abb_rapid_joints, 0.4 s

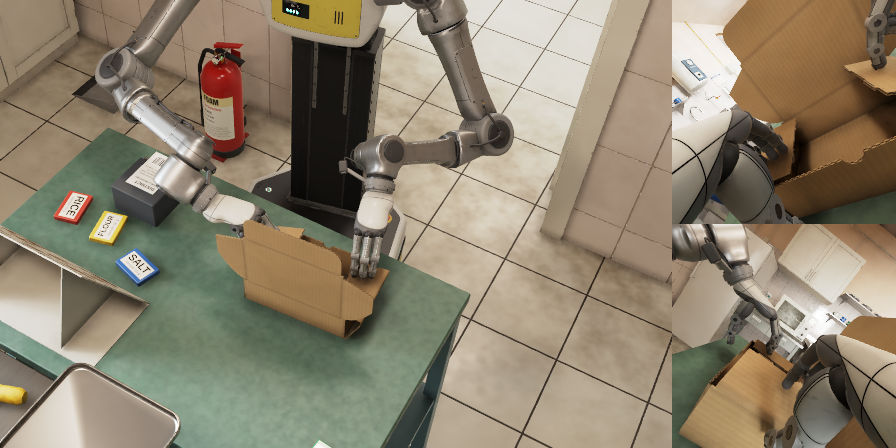R joints 50 31 -49 90 93 -42 -39, 660 57 919, 7 47 -88, 14 87 47, 33, tips 13 17 134, 16 85 135, 7 47 80, -11 43 71. L joints 14 37 -34 120 -7 -73 57, 611 259 893, 32 5 -95, -94 -11 -33, 80, tips 11 -3 134, 25 -99 135, 6 -100 135, -11 -99 131. Torso joints 753. Base. Camera 1778 467 2362, -64 -15 -75, -28 96 5
T_ROB_R: MoveAbsJ [50.1,30.5,-49.0,89.8,93.1,-41.9,-39.0], vmax, fine, tool0;
T_ROB_R: g_MoveTo 33.2;
T_ROB_R: Set_thumb [13.0,16.6,133.6];
T_ROB_R: Set_index [16.0,84.9,135.2];
T_ROB_R: Set_middle [6.8,47.1,80.4];
T_ROB_R: Set_ring [-10.7,43.3,71.4];
T_ROB_L: MoveAbsJ [13.7,36.7,-33.7,120.1,-6.8,-73.2,56.7], vmax, fine, tool0;
T_ROB_L: g_MoveTo 80.2;
T_ROB_L: Set_thumb [10.8,-3.1,133.9];
T_ROB_L: Set_index [24.8,-99.1,135.2];
T_ROB_L: Set_middle [6.4,-100.0,134.9];
T_ROB_L: Set_ring [-11.4,-99.2,131.5];
Set_torso [752.9];
Set_base [0.0,0.0,0.0];

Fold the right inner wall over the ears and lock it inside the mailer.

T_ROB_R: MoveAbsJ [48.2,27.1,-48.0,84.8,95.7,-41.7,-46.7], vmax, fine, tool0;
T_ROB_R: g_MoveTo 33.5;
T_ROB_R: Set_thumb [13.2,16.7,133.6];
T_ROB_R: Set_index [16.0,84.9,136.2];
T_ROB_R: Set_middle [6.8,46.4,80.5];
T_ROB_R: Set_ring [-10.8,43.3,72.2];
T_ROB_L: MoveAbsJ [13.9,36.6,-33.6,119.0,-3.5,-74.0,56.4], vmax, fine, tool0;
T_ROB_L: g_MoveTo 65.1;
T_ROB_L: Set_thumb [11.3,-3.1,133.9];
T_ROB_L: Set_middle [6.4,-72.5,133.1];
T_ROB_L: Set_ring [-11.3,-99.4,131.4];
Set_torso [752.0];
